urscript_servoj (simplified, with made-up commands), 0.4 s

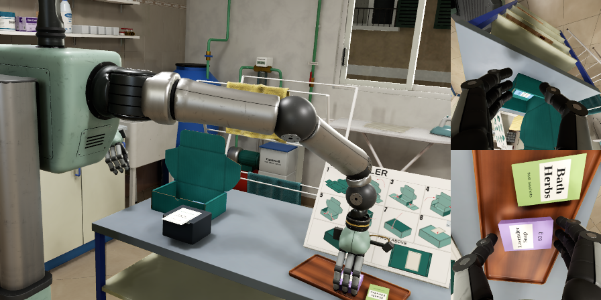R joints 85 72 -121 59 -57 16 -98, 421 -686 27, -1 0 -100, -100 -1 1, 99, tips 0 -59 145, 23 57 147, 0 58 147, -23 58 147. L joints 90 54 -102 102 -57 9 -20, 544 200 146, 8 -39 -92, 94 34 -7, 45, tips 0 32 145, 23 -31 146, 0 -30 146, -23 -30 147. Torso joints 838. Base. Camera -708 -869 639, 86 44 -25, 47 -88 5
right: servoj([1.4751, 1.2651, -2.1082, 1.0360, -0.9998, 0.2724, -1.7171])
right: rq_move(54)
right: set_thumb([0.000, -0.059, 0.145])
right: set_index([0.023, 0.057, 0.147])
right: set_middle([0.000, 0.058, 0.147])
right: set_ring([-0.023, 0.058, 0.147])
left: servoj([1.5694, 0.9387, -1.7890, 1.7758, -1.0009, 0.1613, -0.3527])
left: rq_move(164)
left: set_thumb([0.000, 0.032, 0.145])
left: set_index([0.023, -0.031, 0.146])
left: set_middle([0.000, -0.030, 0.146])
left: set_ring([-0.023, -0.030, 0.147])
set_torso([0.838])
set_base([0.000, 0.000, 0.0000])

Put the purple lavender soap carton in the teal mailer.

right: servoj([1.4755, 1.2656, -2.1084, 1.0354, -1.0002, 0.2729, -1.7180])
right: rq_move(77)
right: set_thumb([0.000, -0.052, 0.145])
right: set_index([0.023, 0.052, 0.147])
right: set_middle([0.000, 0.052, 0.147])
right: set_ring([-0.023, 0.052, 0.147])
left: rq_move(163)
left: set_thumb([0.000, 0.033, 0.145])
left: set_ring([-0.023, -0.031, 0.147])
set_base([0.000, 0.000, 0.0001])
